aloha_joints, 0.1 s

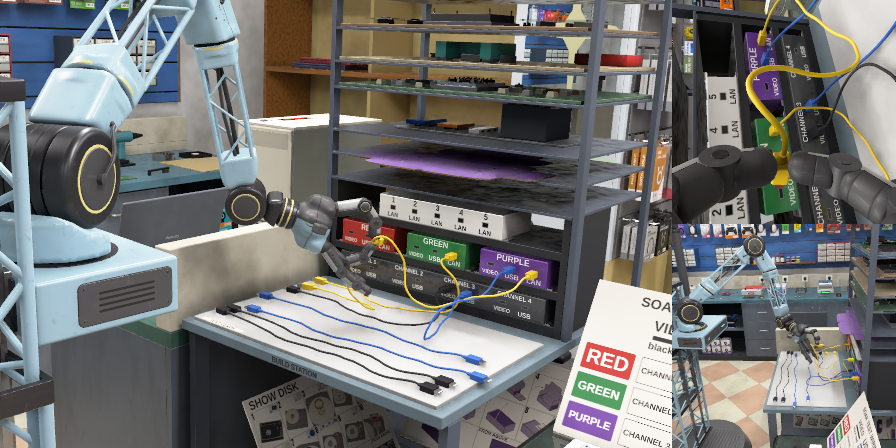R joints -29 46 -8 121 -115 61 -10, 764 35 176, 75 -58 -32, -27 17 -95, 6, tips 0 -17 158, 30 95 176, 0 13 160, -30 95 176. Torso joints 629. Base. Camera -443 -998 579, 71 67 -23, 69 -72 3
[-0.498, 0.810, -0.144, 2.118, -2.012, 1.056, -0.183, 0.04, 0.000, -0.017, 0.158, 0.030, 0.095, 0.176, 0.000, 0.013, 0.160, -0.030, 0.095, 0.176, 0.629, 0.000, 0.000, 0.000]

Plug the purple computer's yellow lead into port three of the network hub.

[-0.516, 0.905, -0.178, 1.982, -1.889, 1.150, -0.250, 0.00, 0.000, -0.008, 0.153, 0.030, 0.095, 0.176, 0.000, -0.002, 0.152, -0.030, 0.095, 0.176, 0.629, 0.000, 0.000, 0.000]
